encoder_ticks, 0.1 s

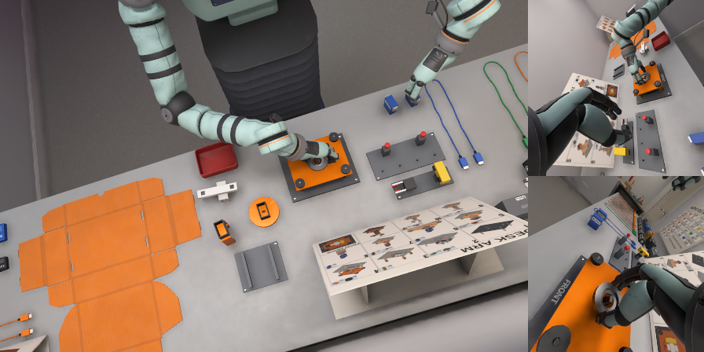R joints 41 12 -38 89 73 -86 1, 445 47 67, 0 -1 -100, 26 97 -1, 50, tips 13 7 104, 20 69 105, 6 70 105. L joints 60 97 -61 117 127 -51 -16, 424 295 244, 0 0 -100, -55 84 -1, 30, tips 13 -18 104, 18 -61 105, 4 -61 105. Torso joints 280. Base. Camera 854 -46 1124, -36 -5 -93, 26 95 -15
2511,2185,1616,3056,2874,1066,2058,50,13,7,104,20,69,105,6,70,105,2730,3148,1357,3383,3498,1467,1861,30,13,-18,104,18,-61,105,4,-61,105,280,0,0,2048

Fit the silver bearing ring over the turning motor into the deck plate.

2508,2185,1615,3050,2869,1074,2049,35,12,18,104,20,64,104,6,65,104,2730,3148,1357,3383,3498,1467,1861,30,13,-18,104,18,-61,105,4,-60,105,280,0,0,2048
